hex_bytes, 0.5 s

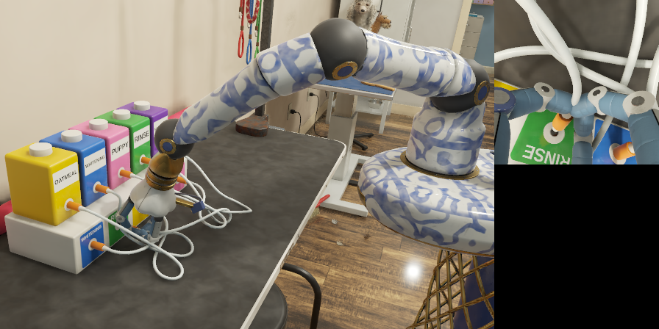R -187 551 849, -30 94 14, -45 -1 -89, 0, tips 0 -10 131, 1 0 131, -3 9 131. Base. Camera 582, 3 40 92, 100 -7 0

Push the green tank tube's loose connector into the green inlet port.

7DA8057DC800800800D518008507A57B37DB76584D7CD773800800800
